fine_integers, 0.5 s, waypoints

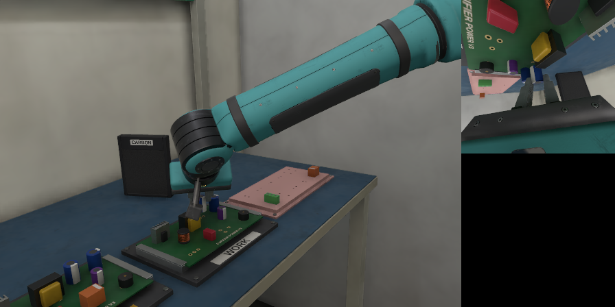R 778 98 73, 36 -62 -70, 87 50 0, 21. Camera 420 795 391, 36 -89 -28, -93 -37 -4
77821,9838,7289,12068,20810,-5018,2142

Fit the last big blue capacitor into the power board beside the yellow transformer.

77852,9610,7238,12070,20824,-5012,1543
